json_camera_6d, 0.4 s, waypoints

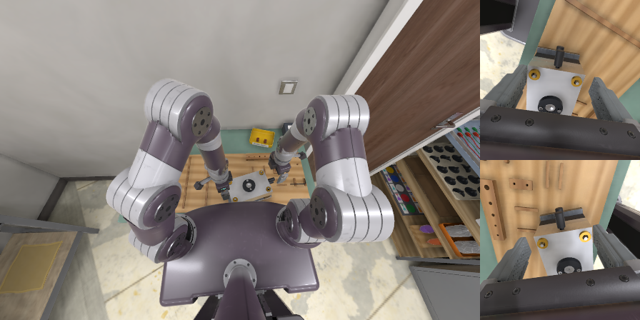R 171 56 768, 0 49 87, 31 83 -46, 94. L -77 123 726, 0 49 87, -31 -83 47, 94. Base. Camera 916, 0 -49 -87
{"right": {"position": [0.171, 0.056, 0.768], "rotation": [0.951, -0.269, 0.154, 0.310, 0.830, -0.464], "gripper": 0.094}, "left": {"position": [-0.077, 0.123, 0.726], "rotation": [-0.951, 0.271, -0.152, -0.311, -0.828, 0.466], "gripper": 0.094}, "base": [0.000, 0.000, 0.000]}

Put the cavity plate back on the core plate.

{"right": {"position": [0.170, 0.057, 0.767], "rotation": [0.951, -0.269, 0.154, 0.310, 0.829, -0.465], "gripper": 0.094}, "left": {"position": [-0.078, 0.125, 0.726], "rotation": [-0.950, 0.270, -0.154, -0.311, -0.829, 0.465], "gripper": 0.094}, "base": [0.000, 0.000, 0.000]}
